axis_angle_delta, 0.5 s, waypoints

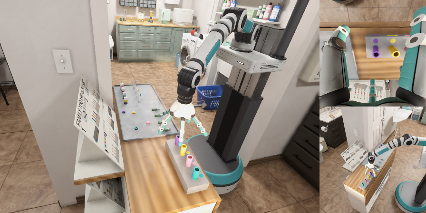R 665 369 123, 0 0 -100, 86 51 0, 158, tips 0 -90 146, 112 -36 130, 53 73 146, -53 72 147, -112 -36 130. Base. Camera 1023 910 632, -36 -77 -53, -93 37 9

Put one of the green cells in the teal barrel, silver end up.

position: 0.0 -1.0 -0.2; rotation: -0.08 0.08 -0.99 1.0; gripper: 13.1; thumb: 0.0 1.6 0.0; index: 0.1 0.0 -0.1; middle: -1.1 -1.6 0.0; ring: 1.0 -1.4 0.0; little: -0.1 0.0 -0.1
base: 0.0 0.0 0.0
